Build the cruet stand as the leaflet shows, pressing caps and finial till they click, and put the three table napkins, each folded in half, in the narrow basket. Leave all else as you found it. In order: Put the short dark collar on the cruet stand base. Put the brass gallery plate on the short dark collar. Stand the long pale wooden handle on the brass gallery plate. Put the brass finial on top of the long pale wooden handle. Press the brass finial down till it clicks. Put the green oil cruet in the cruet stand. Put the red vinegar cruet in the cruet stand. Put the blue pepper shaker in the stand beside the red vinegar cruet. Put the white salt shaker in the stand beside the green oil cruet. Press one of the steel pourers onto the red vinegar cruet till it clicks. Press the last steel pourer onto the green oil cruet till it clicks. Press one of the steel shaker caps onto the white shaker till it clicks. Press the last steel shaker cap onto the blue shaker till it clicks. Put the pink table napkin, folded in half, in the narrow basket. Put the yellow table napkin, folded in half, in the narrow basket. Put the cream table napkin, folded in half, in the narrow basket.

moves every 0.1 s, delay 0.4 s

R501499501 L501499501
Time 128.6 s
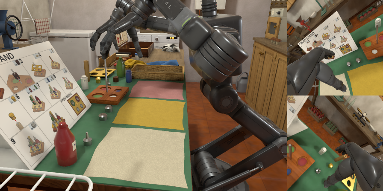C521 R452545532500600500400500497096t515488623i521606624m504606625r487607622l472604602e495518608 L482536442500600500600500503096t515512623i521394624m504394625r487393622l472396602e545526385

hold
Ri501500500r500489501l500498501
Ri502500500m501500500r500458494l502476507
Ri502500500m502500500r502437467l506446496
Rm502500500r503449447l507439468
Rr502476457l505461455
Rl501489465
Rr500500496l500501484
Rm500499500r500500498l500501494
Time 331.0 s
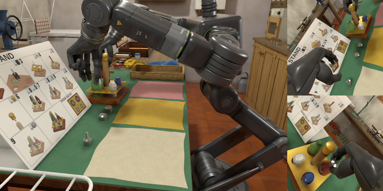C521 R453562509495600496405494469018t514528624i524560626m505560624r490543556l478542551e493507597 L461547411500600500566500425036t515479624i523428626m506428625r490460566l479461560e546529385

Rt501490500i500513500m500512501r500499502
Rt501492500i500511500m501510501r500498506l501498505
Rt501497500r500499504l501499503
Rt500501500m501502500r500499507l501499506
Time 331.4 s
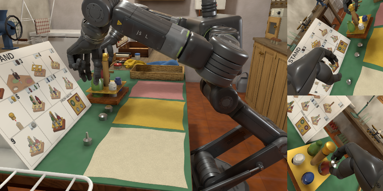C521 R453561509495600496405494469023t514525625i524563626m505563624r490543556l478542551e493507597 L461547411500600500566500425036t515479624i523428626m506428625r490460566l479461560e546529385

hold
Rt500501500r500499504l500499504
hold
hold
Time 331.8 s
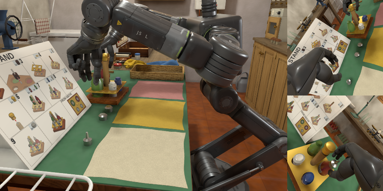C521 R453561509495600496405494469042t515518624i524575626m506574625r490541561l478540555e493507597 L461547411500600500566500425036t515479624i523428626m506428625r490460566l479461560e546529385

R501495501
R501489501
R501481502
R501476503
R503473506500501500500e506485501
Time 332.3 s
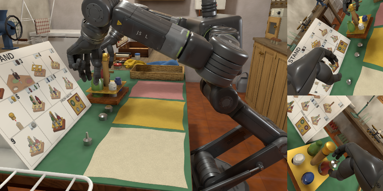C521 R453561509495600496405494469041t515519624i524575626m506574625r490540566l478539559e493507597 L461547411500600500566500425036t515479624i523428626m506428625r490460566l479461560e546529385

R506474510500503499500
R511479516501505499500
R515487522501508498500
R517490525501509497500
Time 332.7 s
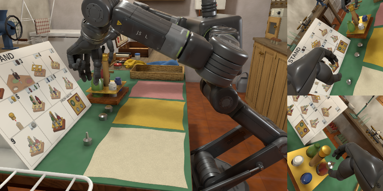C521 R453555510495600496405494469041t515519624i524575626m506574625r490540566l478539559e494504598 L461547411500600500566500425036t515479624i523428626m506428625r490460566l479461560e546529385

R518492526502510497500m500501500
R521494525502511498500e511489512
R523498523501511499500t500499500i500501500m500502500
R525502521501512499500
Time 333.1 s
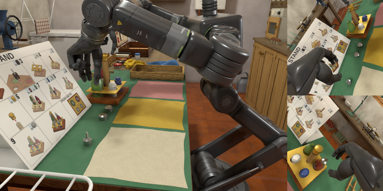C521 R457546516497600497403496476041t515519624i524575626m506574625r490540566l478539559e498499602 L461547411500600500566500425036t515479624i523428626m506428625r490460566l479461560e546528385

R525503519501513499500t500498500i500502500m500502500
R524504518500512499500
R522505516500510499500t500498500
R516504512500508500500
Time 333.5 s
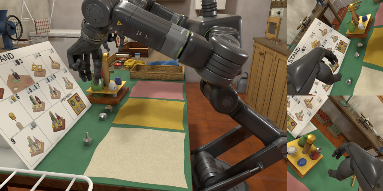C521 R465544527499600499400499492041t515519624i524575626m506575625r490540566l478539559e502495608 L461548411500600500566500425036t515479624i523428626m506428625r490460566l479461560e546529385

R511502507501505500500
R506500503
R502499502500501499500
R501499501
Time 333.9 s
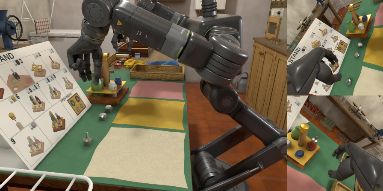C521 R475546534500600499400500509045t515517624i524577626m506577625r490540566l478539559e505494612 L461547411500600500566500425036t515479624i523428626m506428625r490460566l479461560e546529385

R501499501500500500500
L501499501
L501502499
L500506498500498500500m500499501
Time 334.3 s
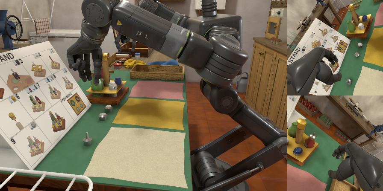C521 R478547536500600500401500514046t515516624i524577626m506577625r490540566l478539559e506493612 L461547411500600500566500425036t515479624i523428626m506428625r490460566l479461560e546529385

L498512495500497500500
L498517492500496500500t500501501i500499500m500498500
L497522490500496500500
L496524490500495500500t500502501i500498500
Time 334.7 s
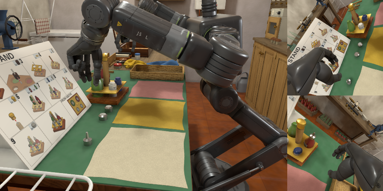C521 R478547536500600500401500514046t515516624i524577626m506577625r490540566l478539559e505493612 L461548410500600500567500425036t515479624i523428626m506428625r490460566l479461560e546529385

L496525489500495500500t500501500m500499500
L496525489500495500500t500501500i500498500m500499500
L496525489499495500500m500499500
L497525490499495501500
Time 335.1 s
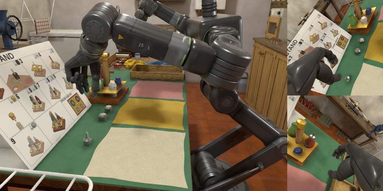C521 R478547536500600500401500514046t515516624i524577626m506577625r490540566l478539559e505493612 L460557406500600500571500429038t515480625i523427626m506426625r490460566l479461560e548531384

L498525493500496501500
L499526495500497500500
L499528498
L500527500i500501500
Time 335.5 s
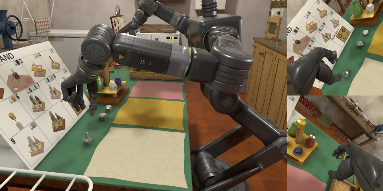C521 R478547536500600500401500514046t515516624i524577626m506577625r490540566l478539559e505493612 L458569401500600500576500435041t515481625i523425626m506425625r490460566l479461560e549533384

L501525501
L501522501
L501515501
L501509501
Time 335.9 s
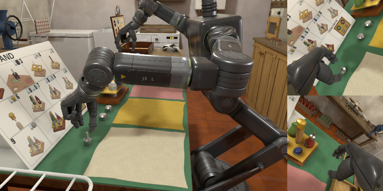C521 R478547536500600500401500514046t515516624i524577626m506577625r490540566l478539559e506493612 L457580399500600500578500438041t515481625i523425626m506425625r490460566l479461560e551536384

L501503501
L501500501
hold
hold
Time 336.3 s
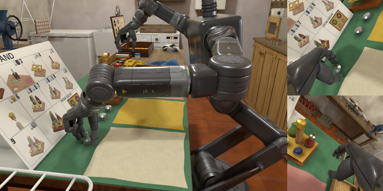C521 R478547536500600500401500514046t515516624i524577626m506577625r490540566l478539559e506493612 L457590399500600500578500438040t515481625i523426626m506425625r490460566l479461560e551538384

L501499501t500499500i500501500m500501500
Lt500496500i500503500m500503500
L501499501t500494500i500505500m500505500
Lt500494500i500505500m500505500
Lt500495500i500505500m500505500
Lt500495500i500505500m500505500
Lt500495500i500505500m500505500
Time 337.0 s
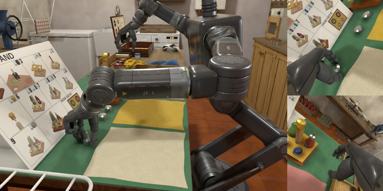C521 R478547536500600500401500514046t515516624i524577626m506577625r490540566l478539559e506493612 L457591399500600500578500438036t515479625i523428626m506427625r490460566l479461560e551538384

Lt500495500i500506500m500505500
Lt500500499i500501500m500505500
Lt500497499i500502499m500501499
Lt501486496i499506498m500504498r500500499l500500499
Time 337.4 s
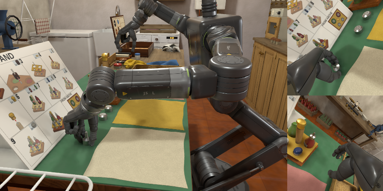C521 R478547536500600500401500514046t515516624i524577626m506577625r490540566l478539559e505493612 L457591399500600500578500438024t515472625i523434626m506434625r490460566l479461560e551538384

Lt502476493i499511497m500507496r500500497l500500497
Lt502478493m499508497l501500497
Lt502481494m499509497r500500497
Lr500500497l501499498
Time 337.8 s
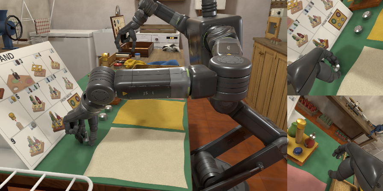C521 R478547536500600500401500514046t515516624i524577626m506577625r490540566l478539559e505493612 L457591399500600500578500438021t515472625i524436626m506436625r490460566l479461560e551538384

Lt502481494i498512496m500509496l500500498
Lm500509496r500500497l500500498
Lt503480493r499500497l500500498
L501498501t503479493m500509496l500499498
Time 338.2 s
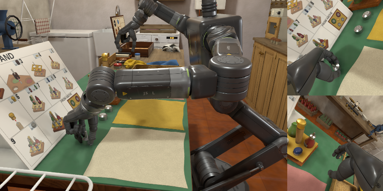C521 R478547536500600500401500514046t515516624i524577626m506577625r490540566l478539559e505493612 L457591399500600500578500438018t515469624i524436626m506436625r491460563l479461557e551538384

L501494501t503478492i498512496r500499497l500499498
L501488501m500510496r500499498l500499498e501493499
Re501497499 L502479501t503477492i497513496
L503471501r500499499l500499499
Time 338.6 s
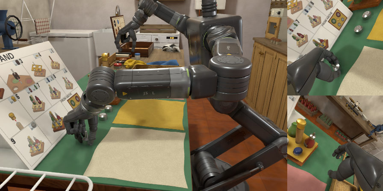C521 R478547536500600500401500514046t515516624i524577626m506577625r490540566l478539559e505493612 L457591399500600500578500438018t515469624i524436626m506437625r490460559l479460554e551538384

L503465501l500499499
L503463501t503476491i498514495r500499499
L503466506
L502470513501501500500t503475491i498515495m499511496r499499499
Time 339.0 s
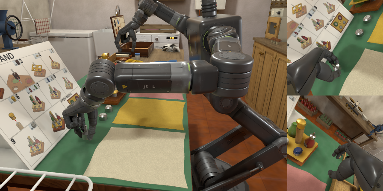C521 R478547536500600500401500514046t515516624i524577626m506577625r490540566l478539559e506493612 L457585399500600500578500438017t515469624i524436626m506437625r490459557l478459552e551536384

L501475523m499511495
L501480531501501500500t503474490
L501484535501502500500i497515495m500511495
L500485536502502500500
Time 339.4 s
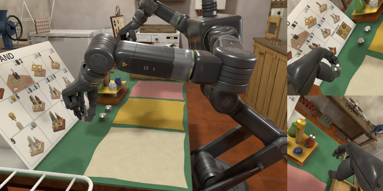C521 R478547536500600500401500514046t515516624i524577626m506577625r490540566l478539559e506492612 L458571401500600500578500438017t515469624i524436626m506437625r490458556l478458551e552533383

L500485536502502501500
L501485536502502501500
L501485535502502500500
L500484536
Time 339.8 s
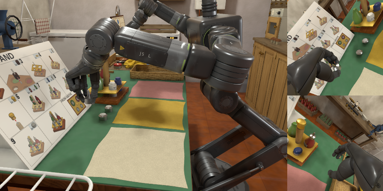C521 R478547536500600500401500514046t515516624i524577626m506577625r490540566l478539559e506492612 L458563414500600502577501436017t515468624i524436626m505438625r490457556l478458551e549532384

L500485536501501501500
L500486536502502501500
L498489536e482496508
L496492537e479495510
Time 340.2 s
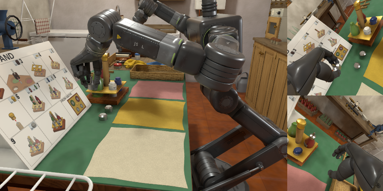C521 R478547536500600500401500514046t515516624i524577626m506577625r490540566l478539559e506492612 L457557429500600504575503434017t515468624i524436626m506437625r490457556l478458551e545532385

L495494538
L495495537
L494496537
L494496537
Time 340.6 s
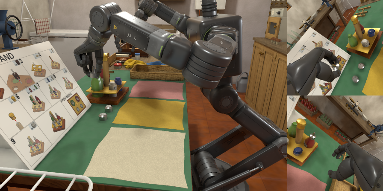C521 R478547536500600500401500514046t515516624i524577626m506577625r490540566l478539559e506492612 L456552444499600506574505433017t515468624i524436626m506437625r490457556l478458551e538531388

L494496538
L495496538
L495498537e479495518
L496501536
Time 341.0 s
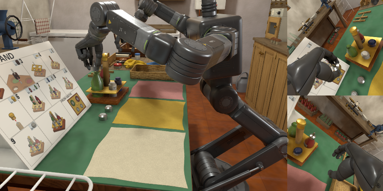C521 R478547536500600500401500514046t515516624i524577626m506577625r490540566l478539559e506492612 L453550460499600506574505433017t515468624i524436626m506437625r490457556l478458551e528531394

L498507531
L499512526
L500511517t502475490i497516494
L501507511
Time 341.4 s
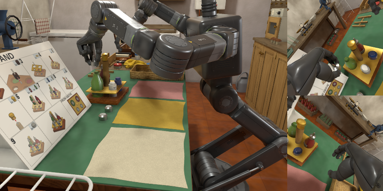C521 R478547536500600500401500514046t515516624i524577626m506577625r490540566l478539559e506492612 L450550476499600506574505433017t515468624i524436626m506437625r490457556l478458551e518529401

L501503506
L501500502
hold
hold
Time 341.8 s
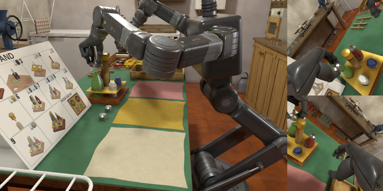C521 R478547536500600500401500514046t515516624i524577626m506577625r490540566l478539559e506492612 L449554486499600506574505433017t515468624i524436625m506437625r490457556l478458551e512531407

hold
hold
hold
L501499499
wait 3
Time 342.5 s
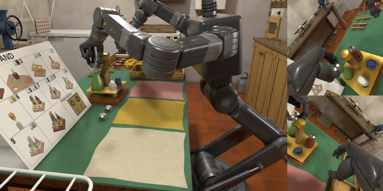C521 R478547536500600500401500514046t515516624i524577626m506577625r490540566l478539559e506492612 L449555487499600506574505433017t515469624i524436625m506438625r490457556l478458551e512531407

L501500501
L501502502
L501504502501500500500
L502505501
L502504500501500500500
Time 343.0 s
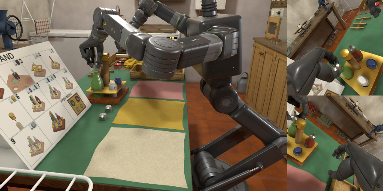C521 R478547536500600500401500514046t515516624i524577626m506577625r490540566l478539559e506492612 L449555486499600506574505433017t515469624i524436625m506438625r490457556l478458551e512531407

L501503501
L501502501
L501502501t501475490
L501502501
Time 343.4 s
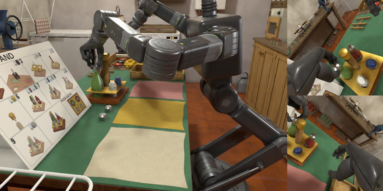C521 R478547536500600500401500514046t515516624i524577626m506577625r490540566l478539559e506492612 L449557487499600507574506433017t515469624i524436625m506438625r490457556l478458551e512532407

L501501501
L501501500
L501502500
L501502500
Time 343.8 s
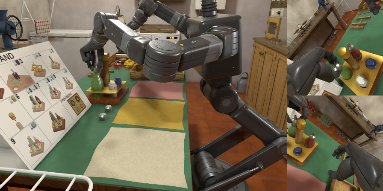C521 R478547536500600500401500514046t515516624i524577626m506577625r490540566l478539559e506492612 L449559487499600508574506433017t515469624i523436625m506437625r490457556l478458551e513533406

L501502501
L501502501
L501502500
L501502500
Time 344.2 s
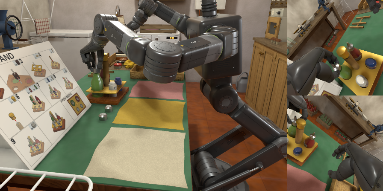C521 R478547536500600500401500514046t515516624i524577626m506577625r490540566l478539559e506492612 L449560487499600508574506433017t513469624i523437625m506437625r490457556l478458551e513534406

hold
L501502500t504475491
L501504500
L501499500
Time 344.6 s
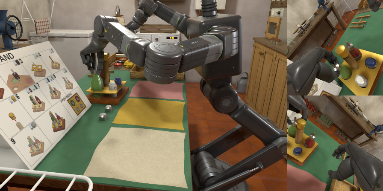C521 R478547536500600500401500514046t515516624i524577626m506577625r490540566l478539559e506492612 L449561487499600508574506433017t513468624i523437625m506437625r490457556l478458551e513534406

hold
hold
hold
hold
hold
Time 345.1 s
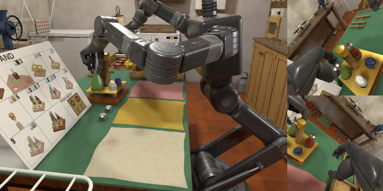C521 R478547536500600500401500514046t515516624i524577626m506577625r490540566l478539559e506492612 L449561487499600508574506433016t514468624i523437625m506437625r490457556l478458551e513535406

hold
L501500501
L501501501
L501503501
L501504500
L502505500
L501506501
L501507501
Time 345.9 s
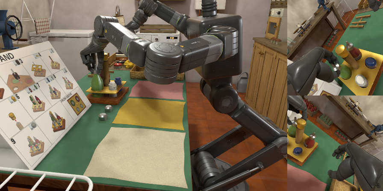C521 R478547536500600500401500514046t515516624i524577626m506577625r490540566l478539559e506492612 L449561487499600508574506433016t514469624i523437625m506437624r490457556l478458551e513535406

L502508500
L502509500
L501510500
L501510500
L502511500i498516494m501509497
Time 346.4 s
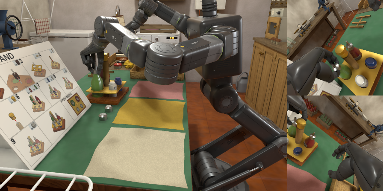C521 R478547536500600500401500514046t515516624i524577626m506577625r490540566l478539559e506492612 L449562487498600508574507433016t514469624i523437625m505438624r490457556l478458551e513535406

L502512500
L502513500t504474490i498513496m500510497
L502514500
L502515500
